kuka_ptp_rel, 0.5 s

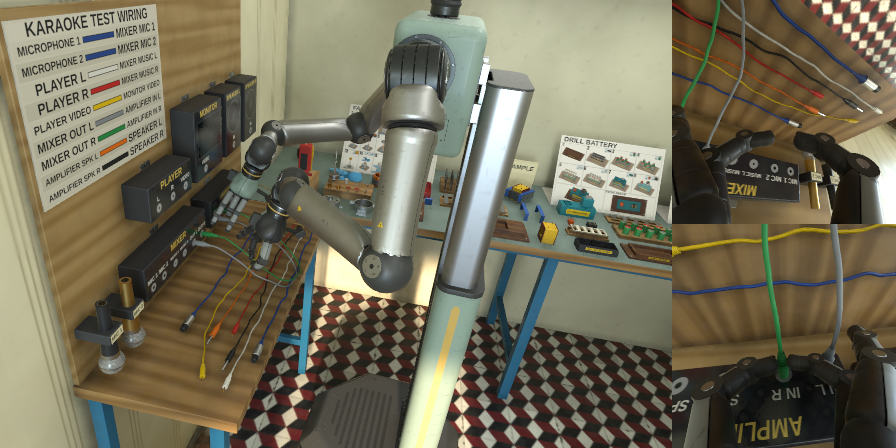R joints 30 17 -46 84 -52 -63 3, 578 -53 120, 38 9 -92, -9 99 6, 8, tips 0 -15 128, 23 78 145, 0 10 132, -23 86 142. L joints -8 28 -27 123 -32 -92 8, 401 208 146, 35 22 -91, -52 85 1, 19, tips 0 19 129, 23 -103 129, 0 -17 131, -23 -102 130. Torso joints 935. Base. Camera 12 1140 821, 17 -86 -48, -97 -24 9

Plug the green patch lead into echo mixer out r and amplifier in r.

R: PTP_REL {A1 -1.02, A2 -0.02, A3 1.54, A4 2.31, A5 -2.67, A6 -1.62, A7 1.71}
R: GRIP(21.4)
R: SET_thumb({thumb_x 0.0, thumb_y -7.3, thumb_z -0.2})
R: SET_index({index_x 0.0, index_y 9.1, index_z -4.5})
R: SET_middle({middle_x 0.0, middle_y 9.2, middle_z -1.3})
R: SET_ring({ring_x 0.0, ring_y 4.7, ring_z -4.0})
L: PTP_REL {A1 -0.65, A2 1.83, A3 1.73, A4 -3.49, A5 6.90, A6 -2.44, A7 10.36}
L: GRIP(18.6)
SET_base({forward 0.3, left 0.1, turn_left 0.02})
